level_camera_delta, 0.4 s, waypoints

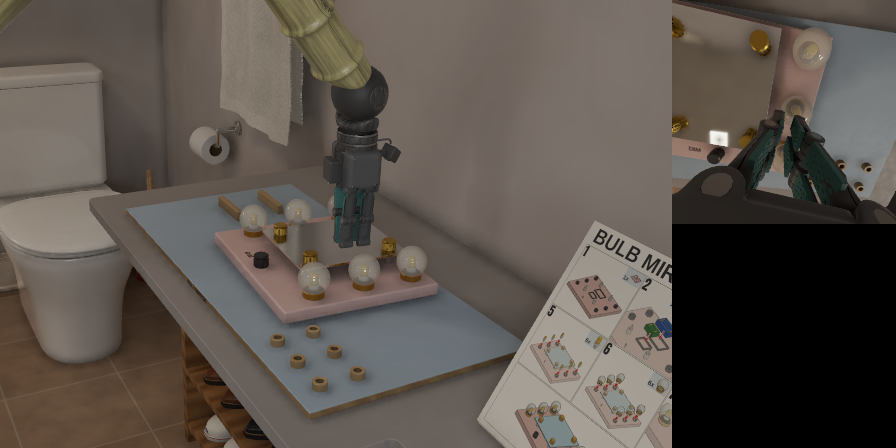R 46 526 1249, 0 100 0, 35 0 -94, 12. Camera 652, 1 38 93, 100 -4 0

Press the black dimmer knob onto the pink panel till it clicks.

R523510492500500499500
